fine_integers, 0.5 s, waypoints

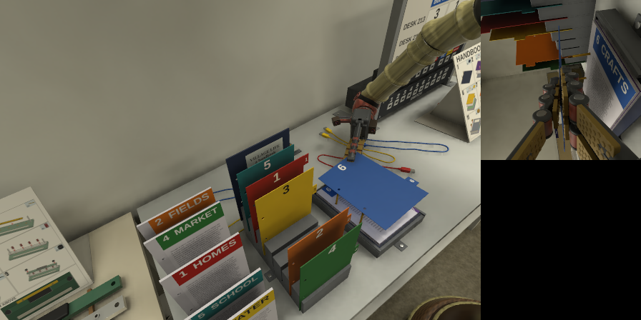R 597 168 119, -45 89 -13, -2 -15 -99, 0. Base. Camera 304 688 630, 67 -36 -65, -58 -80 -15
59705,16764,11929,-16814,-3277,4100,40,0,0,0

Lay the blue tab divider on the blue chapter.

59717,16748,11430,-16848,-3219,4086,1,0,-16,-1
